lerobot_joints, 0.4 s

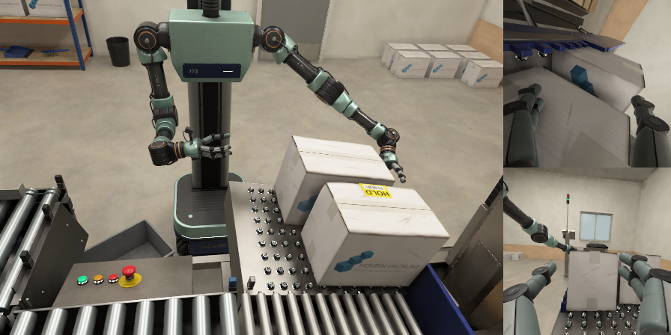R joints 5 -7 97 93 -86 4, 454 34 929, 4 98 19, 99 -7 12, 92, tips 0 -55 146, 12 54 147, -12 54 147. L joints 21 51 26 -50 64 -76, 549 644 773, 88 -33 -33, 44 35 82, 126, tips 0 75 145, 12 -74 147, -12 -73 147. Torso joints 614. Camera 1452 -63 1613, -77 15 -62, 14 99 7
{"right_j1.pos": 5.0, "right_j2.pos": -7.5, "right_j3.pos": 97.0, "right_j4.pos": 92.8, "right_j5.pos": -86.2, "right_j6.pos": 4.4, "right_grip.pos": 73, "right_thumb_x.pos": 0.0, "right_thumb_y.pos": -54.7, "right_thumb_z.pos": 146.0, "right_index_x.pos": 11.5, "right_index_y.pos": 54.1, "right_index_z.pos": 146.6, "right_middle_x.pos": -11.5, "right_middle_y.pos": 54.3, "right_middle_z.pos": 146.9, "left_j1.pos": 21.0, "left_j2.pos": 51.3, "left_j3.pos": 26.2, "left_j4.pos": -50.4, "left_j5.pos": 64.3, "left_j6.pos": -76.2, "left_grip.pos": 100, "left_thumb_x.pos": 0.0, "left_thumb_y.pos": 75.1, "left_thumb_z.pos": 145.4, "left_index_x.pos": 11.5, "left_index_y.pos": -74.1, "left_index_z.pos": 146.5, "left_middle_x.pos": -11.5, "left_middle_y.pos": -73.3, "left_middle_z.pos": 146.9, "t1.pos": 613.8}

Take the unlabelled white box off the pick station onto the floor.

{"right_j1.pos": 5.0, "right_j2.pos": -7.5, "right_j3.pos": 97.0, "right_j4.pos": 92.9, "right_j5.pos": -86.2, "right_j6.pos": 4.4, "right_grip.pos": 73, "right_thumb_x.pos": 0.0, "right_thumb_y.pos": -54.9, "right_thumb_z.pos": 145.9, "right_index_x.pos": 11.5, "right_index_y.pos": 54.5, "right_index_z.pos": 146.5, "right_middle_x.pos": -11.5, "right_middle_y.pos": 54.6, "right_middle_z.pos": 146.8, "left_j1.pos": 17.8, "left_j2.pos": 49.8, "left_j3.pos": 33.8, "left_j4.pos": -49.6, "left_j5.pos": 69.5, "left_j6.pos": -74.8, "left_grip.pos": 100, "left_thumb_x.pos": 0.0, "left_thumb_y.pos": 75.1, "left_thumb_z.pos": 145.4, "left_index_x.pos": 11.5, "left_index_y.pos": -74.1, "left_index_z.pos": 146.5, "left_middle_x.pos": -11.5, "left_middle_y.pos": -74.1, "left_middle_z.pos": 146.5, "t1.pos": 613.8}
